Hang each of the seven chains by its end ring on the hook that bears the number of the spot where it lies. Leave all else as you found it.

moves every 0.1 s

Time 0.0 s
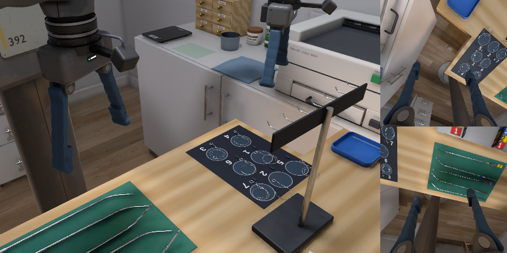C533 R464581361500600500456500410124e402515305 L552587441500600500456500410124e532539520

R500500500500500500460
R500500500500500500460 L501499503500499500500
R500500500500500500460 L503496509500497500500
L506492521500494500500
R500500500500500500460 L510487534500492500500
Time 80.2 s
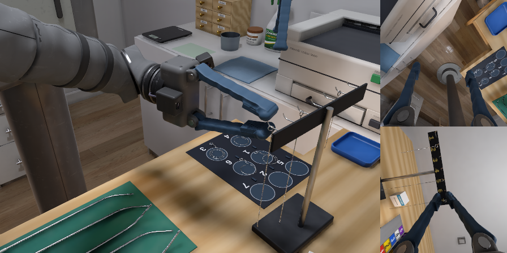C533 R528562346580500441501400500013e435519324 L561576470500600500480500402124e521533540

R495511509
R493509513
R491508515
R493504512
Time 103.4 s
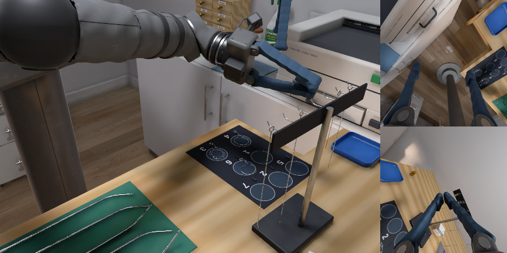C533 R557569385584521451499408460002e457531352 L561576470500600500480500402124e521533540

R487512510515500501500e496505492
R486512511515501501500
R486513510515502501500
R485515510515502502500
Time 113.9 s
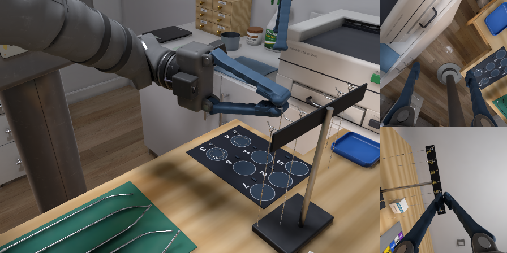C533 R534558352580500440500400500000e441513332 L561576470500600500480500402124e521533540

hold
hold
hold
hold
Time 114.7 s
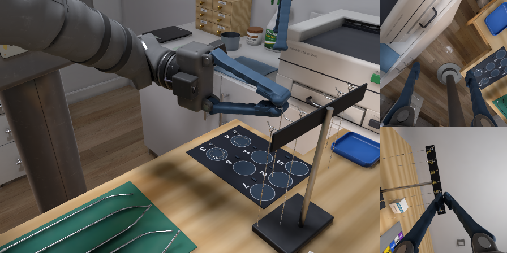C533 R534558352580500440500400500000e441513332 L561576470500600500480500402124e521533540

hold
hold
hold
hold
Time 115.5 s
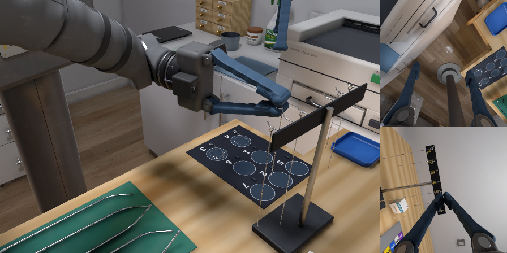C533 R534558352580500440500400500000e441513332 L561576470500600500480500402124e521533540

R502501495
R502501496
R501501497
R501501498
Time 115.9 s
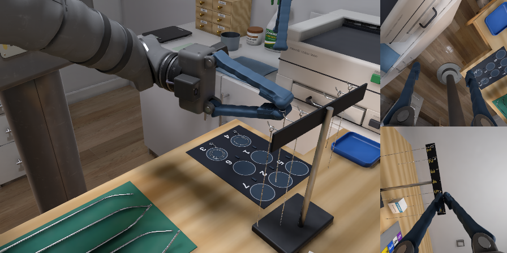C533 R535558350580500440501400501000e441513332 L561576470500600500480500402124e521533540

R500502498
R500503498
R500503498
R501503499
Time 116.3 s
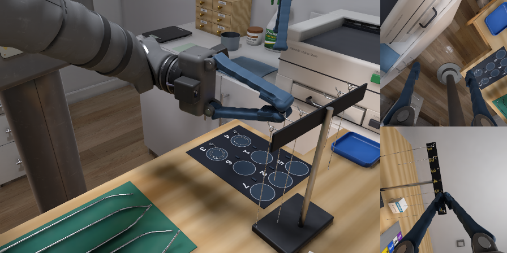C533 R535559350580500440500400501000e441513332 L561576470500600500480500402124e521533540

hold
hold
hold
hold
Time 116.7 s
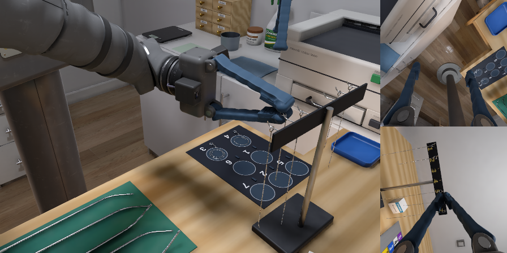C533 R535559350580500440500400501000e441514332 L561576470500600500480500402124e521533540

hold
hold
hold
hold
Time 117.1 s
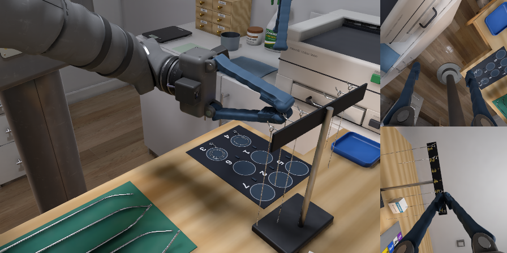C533 R535559350580500440500400501000e441514332 L561576470500600500480500402124e521533540

hold
hold
hold
hold
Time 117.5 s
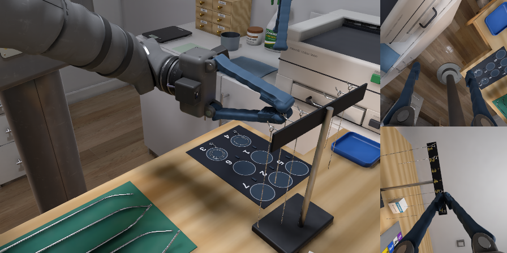C533 R535559350580500440500400501000e441514332 L561576470500600500480500402124e521533540

hold
hold
hold
hold
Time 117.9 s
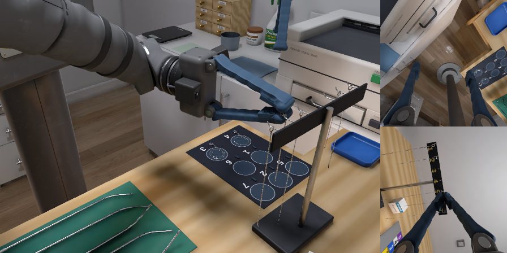C533 R535559350580500440500400501000e441514332 L561576470500600500480500402124e521533540

hold
hold
hold
hold
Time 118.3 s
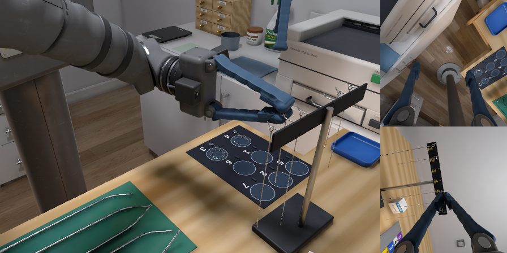C533 R535559350580500440500400501000e441514332 L561576470500600500480500402124e521533540

hold
hold
hold
hold
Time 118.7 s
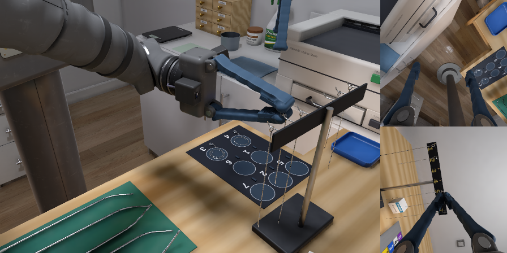C533 R535559350580500440500400501000e441514332 L561576470500600500480500402124e521533540

hold
hold
hold
hold
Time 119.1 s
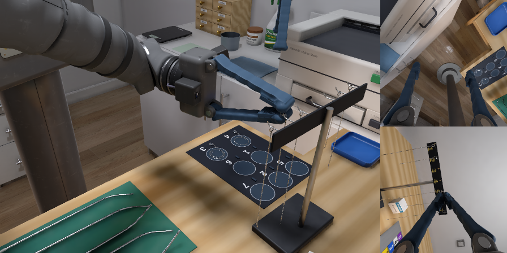C533 R535559350580500440500400501000e441514332 L561576470500600500480500402124e521533540

hold
hold
hold
hold
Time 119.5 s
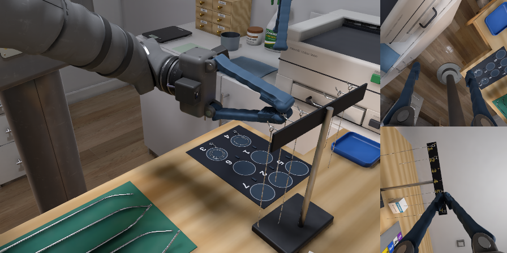C533 R535559350580500440500400501000e441514332 L561576470500600500480500402124e521533540

hold
hold
R500501500501500500507
hold
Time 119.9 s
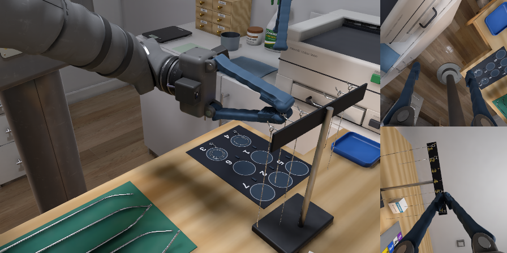C533 R535559350580500440500400501000e441514332 L561576470500600500480500402124e521533540

hold
hold
R500500499
hold
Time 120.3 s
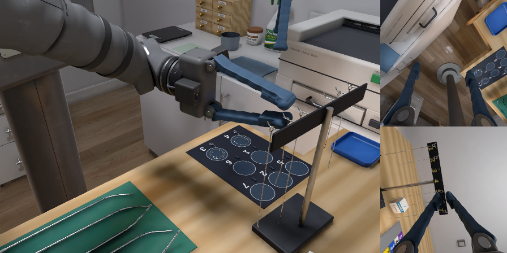C533 R535560350580501440501400500013e441514332 L561576470500600500480500402124e521533540

R500499500
hold
hold
R499501501
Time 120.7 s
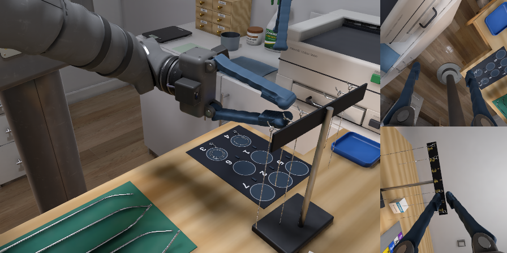C533 R535559349580500440500400500013e441514332 L561576470500600500480500402124e521533540

R499503502
R498507503
R498509505
R496511507e505508503
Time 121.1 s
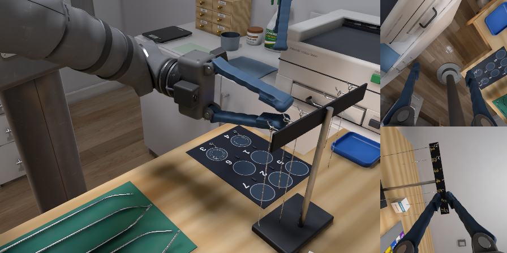C533 R534561350580500440500400500013e442515332 L561576470500600500480500402124e521533540

R495511510
R493510514
R492507515
R494504511
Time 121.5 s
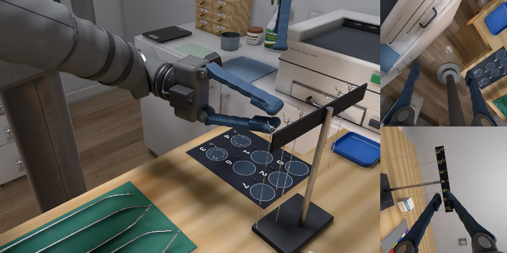C533 R532565355580500440501400500013e444519333 L561576470500600500480500402124e521533540

hold
hold
hold
hold
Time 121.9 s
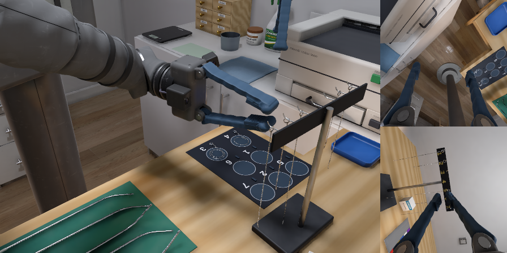C533 R531565356580500440500400500013e444520333 L561576470500600500480500402124e521533540

hold
hold
hold
hold
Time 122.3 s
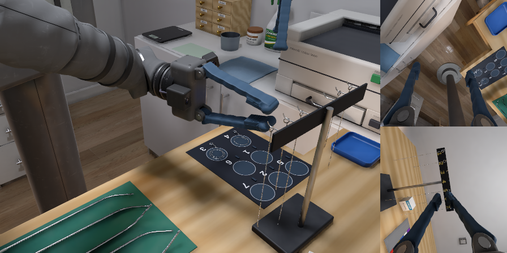C533 R531565356580500440500400500013e444520333 L561576470500600500480500402124e521533540

hold
hold
hold
hold
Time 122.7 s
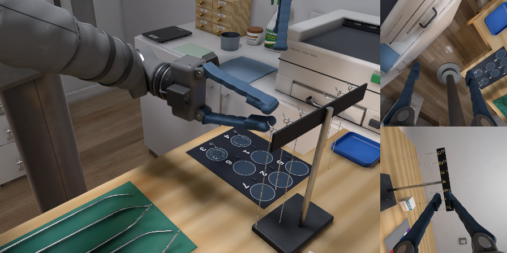C533 R531565356580500440500400500013e444520333 L561576470500600500480500402124e521533540

hold
hold
hold
hold
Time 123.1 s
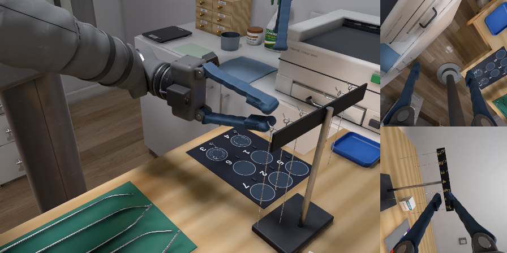C533 R531565356580500440500400500013e444520333 L561576470500600500480500402124e521533540

hold
hold
hold
hold
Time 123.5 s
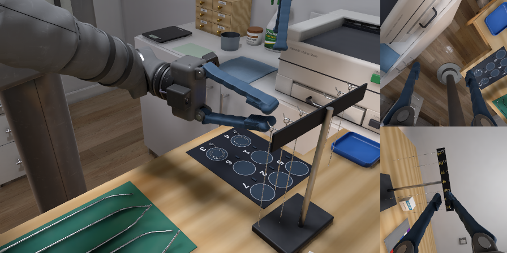C533 R531565356580500440500400500013e444520333 L561576470500600500480500402124e521533540

hold
hold
hold
hold
